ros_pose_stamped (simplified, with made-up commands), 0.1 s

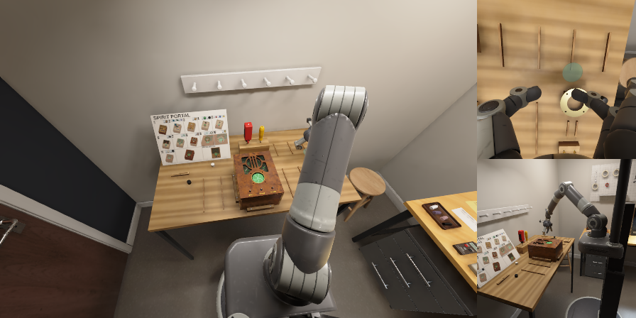R 666 -319 99, 22 -4 -97, 5 -100 5, 53, tips 0 -39 163, 30 124 157, 0 37 165, -30 121 160. Base. Head -5 50. Camera 17 150 823, 63 -6 -77, -9 -100 0
pose: {position: {x: 0.6659, y: -0.3188, z: 0.0992}, orientation: {x: 0.993, y: 0.030, z: 0.111, w: 0.023}}
gripper: {position: 0.0533}
thumb: {thumb_x: 0.0000, thumb_y: -0.0394, thumb_z: 0.1630}
index: {index_x: 0.0303, index_y: 0.1243, index_z: 0.1571}
middle: {middle_x: 0.0000, middle_y: 0.0372, middle_z: 0.1647}
ring: {ring_x: -0.0303, ring_y: 0.1211, ring_z: 0.1603}
base: {forward: 0.0000, left: 0.0000, turn_left: 0.000}
head: {pan: -0.093, tilt: 0.881}

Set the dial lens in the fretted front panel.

pose: {position: {x: 0.6777, y: -0.3434, z: 0.0776}, orientation: {x: 0.991, y: 0.030, z: 0.127, w: 0.025}}
gripper: {position: 0.0550}
thumb: {thumb_x: 0.0000, thumb_y: -0.0400, thumb_z: 0.1630}
index: {index_x: 0.0303, index_y: 0.1247, index_z: 0.1568}
middle: {middle_x: 0.0000, middle_y: 0.0380, middle_z: 0.1650}
ring: {ring_x: -0.0303, ring_y: 0.1260, ring_z: 0.1563}
base: {forward: -0.0001, left: 0.0000, turn_left: 0.000}
head: {pan: -0.094, tilt: 0.881}
